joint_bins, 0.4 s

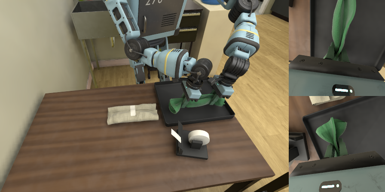R joints 49 -5 -37 63 10 -105 -37, 476 -79 56, -8 -21 -97, -95 32 1, 15. L joints 82 12 -101 57 92 -60 -66, 519 62 54, -8 -21 -98, -94 33 1, 15. Torso joints 490. Base. Camera 872 -455 623, -65 29 -70, 42 91 -2

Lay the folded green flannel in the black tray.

128 124 126 103 126 150 127 69 117 116 126 100 134 135 110 69 128 128 128 128
